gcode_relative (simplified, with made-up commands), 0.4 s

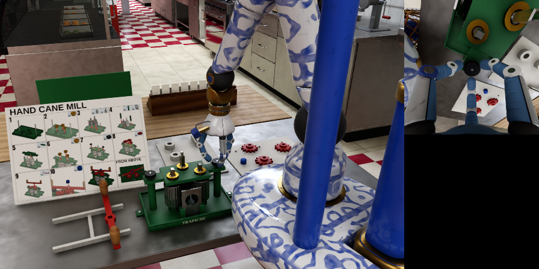R 341 77 145, 2 1 -100, 94 -33 1, 36, tips 0 -26 146, 22 12 146, -23 13 146. Base. Camera -417 630 689, 75 -49 -44, -55 -83 -1

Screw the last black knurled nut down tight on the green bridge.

G91 G1 X1.5 Y-1.1 Z0.6 A-0.3 B0.3 C50.7 S37.1
